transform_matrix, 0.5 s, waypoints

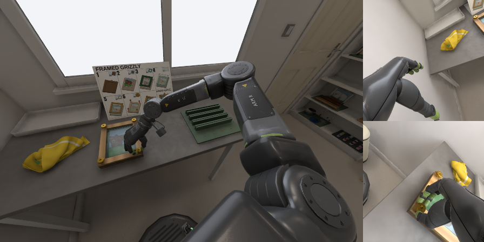R 447 -88 49, 0 0 -100, 10 100 0, 17, tips 15 30 124, 24 61 125, 6 62 125, -10 43 56, -22 42 51. L 298 407 348, 0 0 -100, -100 0 0, 96, tips 15 12 123, 21 -106 124, 4 -106 125, -13 -107 122, -28 -104 102. Base. Head -36 41. Camera 108 -49 541, 55 -45 -71, -59 -81 6
right matrix: -0.995 0.098 0.001 0.447 0.098 0.995 -0.004 -0.088 -0.002 -0.003 -1.000 0.049; gripper: 0.017; thumb: 0.015 0.030 0.124; index: 0.024 0.061 0.125; middle: 0.006 0.062 0.125; ring: -0.010 0.043 0.056; little: -0.022 0.042 0.051
left matrix: 0.000 -1.000 0.000 0.298 -1.000 0.000 -0.002 0.407 0.002 0.000 -1.000 0.348; gripper: 0.096; thumb: 0.015 0.012 0.123; index: 0.021 -0.106 0.124; middle: 0.004 -0.106 0.125; ring: -0.013 -0.107 0.122; little: -0.028 -0.104 0.102
base: 0.000 0.000 0.000
head: -0.630 0.707

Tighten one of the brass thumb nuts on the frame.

right matrix: -0.995 0.097 0.002 0.447 0.097 0.995 -0.004 -0.089 -0.003 -0.004 -1.000 0.050; gripper: 0.027; thumb: 0.015 0.025 0.124; index: 0.024 0.069 0.126; middle: 0.006 0.068 0.126; ring: -0.010 0.042 0.057; little: -0.021 0.041 0.052
left matrix: -0.001 -1.000 0.000 0.298 -1.000 0.001 -0.001 0.407 0.001 0.000 -1.000 0.348
base: 0.000 0.001 0.001
